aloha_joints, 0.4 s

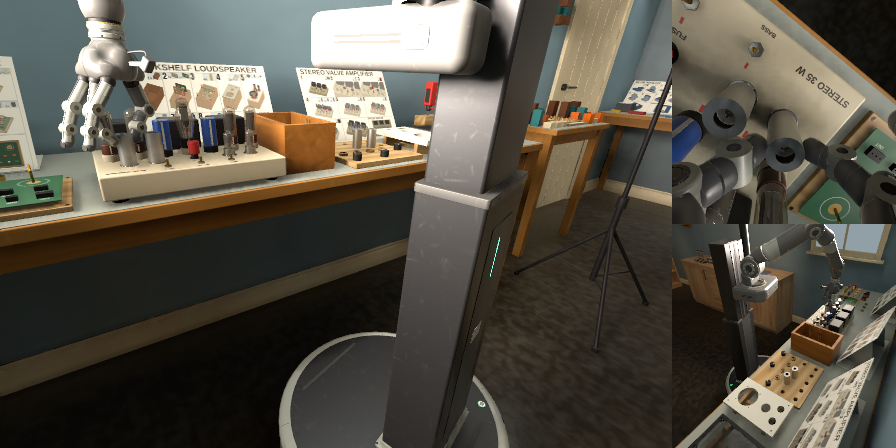R joints -5 54 39 98 -56 51 -56, 527 333 945, -2 4 -100, -30 95 5, 27, tips 0 -26 175, 30 94 176, 0 24 177, -30 94 176. Torso joints 884. Base. Camera -288 625 1086, 57 -71 -41, -77 -64 4
[-0.091, 0.935, 0.689, 1.707, -0.979, 0.893, -0.980, 0.18, 0.000, -0.026, 0.175, 0.030, 0.094, 0.176, 0.000, 0.024, 0.177, -0.030, 0.094, 0.176, 0.884, 0.000, 0.000, 0.000]

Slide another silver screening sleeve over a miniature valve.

[-0.091, 0.929, 0.690, 1.707, -0.978, 0.901, -0.984, 0.30, 0.000, -0.040, 0.175, 0.030, 0.108, 0.169, 0.000, 0.039, 0.178, -0.030, 0.108, 0.169, 0.884, 0.000, 0.000, 0.000]
